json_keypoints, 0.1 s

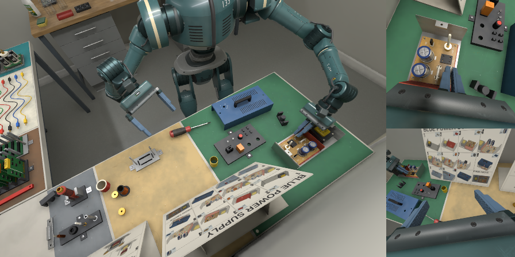R 432 -294 257, 63 43 -64, 57 -82 1, 110. L 556 219 51, 13 -55 -83, -97 -22 -1, 5. Base. Camera 800 -251 747, -52 8 -85, 31 95 -9
{"right": {"points": [356.1, -346.1, 334.5, 394.8, -240.9, 256.6, 469.2, -347.5, 258.0]}, "left": {"points": [540.4, 285.2, 149.7, 544.0, 216.6, 50.5, 568.3, 222.2, 50.7]}, "base": [0.0, 0.0, 0.000]}

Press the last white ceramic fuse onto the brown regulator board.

{"right": {"points": [356.1, -346.2, 334.5, 394.8, -241.0, 256.6, 469.2, -347.6, 258.0]}, "left": {"points": [544.1, 290.9, 147.0, 550.3, 223.2, 47.5, 569.8, 227.7, 47.7]}, "base": [-0.1, -0.1, 0.000]}
